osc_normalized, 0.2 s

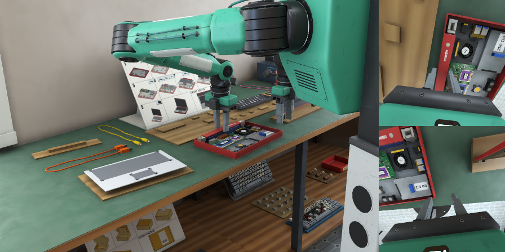R 422 -51 61, 0 2 -100, 41 -91 -1, 49. L 504 154 34, 2 -3 -100, -92 -40 -1, 29. Base. Camera -861 807 582, 88 -34 -34, -37 -93 -3

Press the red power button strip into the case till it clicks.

[0.000, 0.000, 0.000, 0.000, 0.000, 0.000, 0.11, -0.006, 0.000, 0.025, 0.000, 0.000, 0.000, 0.29, 0.000, 0.000, 0.000]
